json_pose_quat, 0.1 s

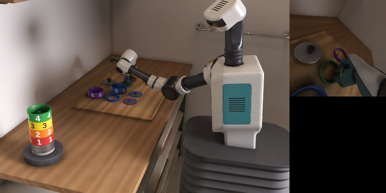R 561 -587 823, 0 0 -100, 8 -100 0, 1, tips 15 35 125, 16 59 125, 6 44 74, -10 40 66, -21 39 60. Base. Camera 161 1108 1543, 16 -89 -42, -98 -19 4
{"arm": {"position": [0.561, -0.587, 0.823], "rotation": [0.001, -0.999, -0.040, -0.002], "gripper": 0.001, "thumb": [0.015, 0.035, 0.125], "index": [0.016, 0.059, 0.125], "middle": [0.006, 0.044, 0.074], "ring": [-0.010, 0.040, 0.066], "little": [-0.021, 0.039, 0.060]}, "base": [0.000, 0.000, 0.000]}

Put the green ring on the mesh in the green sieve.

{"arm": {"position": [0.558, -0.588, 0.823], "gripper": 0.000, "thumb": [0.015, 0.041, 0.124], "index": [0.016, 0.054, 0.125]}}
